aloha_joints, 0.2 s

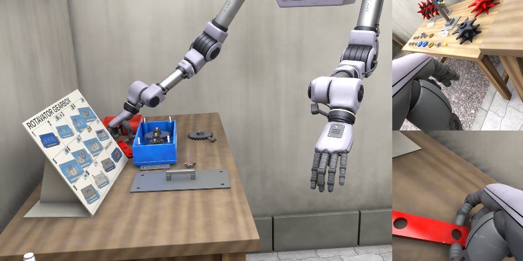R joints 8 31 47 17 -29 43, 420 -627 823, 8 13 -99, 64 -77 -5, 12, tips 14 27 108, 22 63 109, 5 45 63, -12 43 56, -28 40 51. L joints 19 -3 71 -4 -53 1, 596 243 916, 0 0 -100, -100 0 0, 96, tips 15 12 123, 26 -105 124, 5 -106 125, -16 -106 122, -40 -102 103. Torso joints 635. Base. Camera 1624 567 1369, -79 -54 -29, -55 83 -5
[0.333, -0.059, 1.231, -0.071, -0.918, 0.024, 1.00, 0.015, 0.012, 0.123, 0.026, -0.105, 0.124, 0.005, -0.106, 0.125, -0.016, -0.106, 0.122, -0.040, -0.102, 0.103, 0.145, 0.545, 0.814, 0.301, -0.505, 0.752, 0.13, 0.014, 0.027, 0.108, 0.022, 0.063, 0.109, 0.005, 0.045, 0.063, -0.012, 0.043, 0.056, -0.028, 0.040, 0.051, 0.635, 0.000, 0.000, 0.000]

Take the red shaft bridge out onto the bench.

[0.333, -0.058, 1.231, -0.070, -0.918, 0.023, 1.00, 0.015, 0.012, 0.123, 0.026, -0.105, 0.124, 0.005, -0.106, 0.125, -0.016, -0.106, 0.122, -0.040, -0.102, 0.103, 0.168, 0.533, 0.764, 0.289, -0.473, 0.743, 0.00, 0.017, 0.042, 0.102, 0.021, 0.049, 0.102, 0.005, 0.044, 0.063, -0.012, 0.043, 0.056, -0.027, 0.039, 0.051, 0.635, 0.000, 0.000, 0.000]
